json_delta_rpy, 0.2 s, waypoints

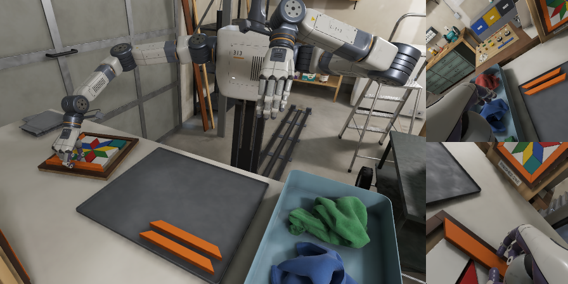R 555 -546 32, 0 1 -100, 99 15 1, 11, tips 18 28 107, 18 63 108, 6 45 63, -10 43 56, -22 41 51. L 525 113 359, 0 0 -100, -100 0 0, 96, tips 15 12 123, 21 -106 124, 4 -106 125, -13 -107 122, -28 -104 102. Base. Camera 1144 156 608, -82 -24 -52, -29 96 3

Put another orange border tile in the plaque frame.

{"right": {"position": {"x": -0.9, "y": -0.5, "z": -0.5}, "rotation": {"roll": 0.5, "pitch": 0.3, "yaw": 0.0}, "grip": 0.00, "thumb": {"thumb_x": -0.1, "thumb_y": 10.6, "thumb_z": -6.7}, "index": {"index_x": 2.2, "index_y": -12.1, "index_z": -6.2}, "middle": {"middle_x": 0.0, "middle_y": 0.1, "middle_z": 0.0}, "ring": {"ring_x": -0.2, "ring_y": 0.3, "ring_z": -0.3}, "little": {"little_x": 0.7, "little_y": -0.8, "little_z": 0.7}}, "left": {"position": {"x": 0.1, "y": 0.1, "z": -0.1}}}
